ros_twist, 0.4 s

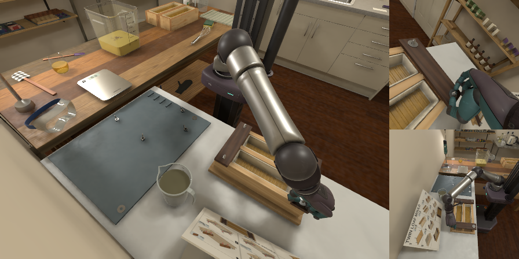R 494 505 94, -1 0 -100, -38 92 0, 9, tips 17 30 107, 18 62 108, 6 45 64, -10 42 57, -22 41 52. Base. Camera 848 344 625, -55 -35 -76, -59 81 5

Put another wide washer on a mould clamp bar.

twist: {linear: {x: 0.000, y: 0.000, z: 0.000}, angular: {x: 0.00, y: 0.00, z: 0.00}}
gripper: {position: 0.014}
thumb: {thumb_x: -0.001, thumb_y: -0.021, thumb_z: 0.009}
index: {index_x: -0.003, index_y: 0.023, index_z: 0.007}
middle: {middle_x: 0.000, middle_y: 0.000, middle_z: 0.000}
ring: {ring_x: 0.000, ring_y: 0.000, ring_z: 0.000}
little: {little_x: 0.000, little_y: 0.000, little_z: 0.000}
cmd_vel: {linear: {x: 0.000, y: 0.000}, angular: {z: 0.000}}
